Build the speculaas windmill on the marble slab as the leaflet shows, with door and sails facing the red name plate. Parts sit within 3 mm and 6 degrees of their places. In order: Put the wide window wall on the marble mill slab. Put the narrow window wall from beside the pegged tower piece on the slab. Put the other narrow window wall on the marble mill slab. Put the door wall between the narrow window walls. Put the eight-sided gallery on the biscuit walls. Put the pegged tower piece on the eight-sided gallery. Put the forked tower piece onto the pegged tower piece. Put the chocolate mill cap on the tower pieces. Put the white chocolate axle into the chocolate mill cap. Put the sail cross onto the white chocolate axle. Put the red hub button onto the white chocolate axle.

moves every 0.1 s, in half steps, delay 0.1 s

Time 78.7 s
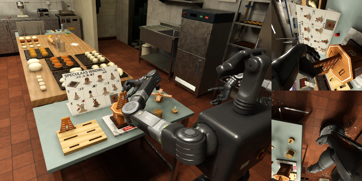C528 R635657518407535492535593496086t515496625i524598625m507597626r490540566l478539559e720622461 L493653506437570466549501413030t515476624i524431626m506431626r490460562l478461557e505633430

R568510501499506468500 L515454505501500495500r500500502l501500502
R574510507497508464500 L519446508r500500502
R574512511496508463500 L510444505r500500502
R575514516497508460500 L489434497
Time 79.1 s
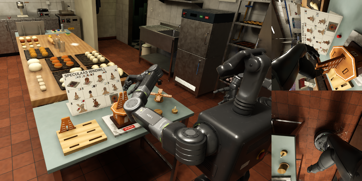C528 R649660519416554496554584493086t515496625i524598625m507597626r490540566l478539559e721622459 L496644507439571466549501413040t515480625i524426626m506426625r490460565l479461559e507629432

R573514521500508461500 L456442485
R571514525500508461500 L419460470e454478470
R567514530498508462500 L396486460e441492456
R567516534497508460500 L388504458499498503500e441504449
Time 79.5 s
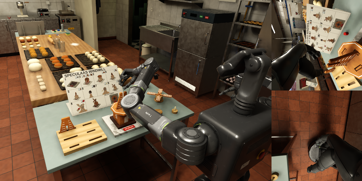C528 R662663523430571499571570489086t515496625i524598625m507597626r490540566l478539559e720621461 L489635505439571466549501413040t515481625i524426626m506426625r490460566l479461560e504624430

R566516540497508460500 L391516458
R566518544499508459500 L393524462
R563518546498508462500 L395528461498500501500
R557518545500506465500 L395534461
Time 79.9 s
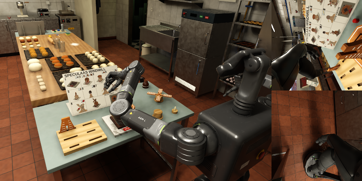C528 R676667530451587500586549483086t515496625i524598625m507597626r490540566l478539559e717618466 L467638498438571465550501413040t515481625i524426626m506426625r490460566l479461560e493625420

R549516538499506471500 L395540461499498503500
R533512527501504478500 L396544462
R519506516501502486500 L399550465499498503500
R509502507 L402556465e479514466
